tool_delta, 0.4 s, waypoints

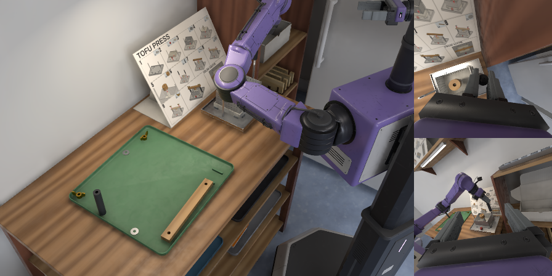R 530 677 1308, -99 7 15, 16 18 97, 94. L 182 806 1354, -20 88 42, 90 0 43, 21. Base. Camera 1055, 0 70 71, 100 0 0

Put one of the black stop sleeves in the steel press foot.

R500500500 L460501576499500500479 B500500500
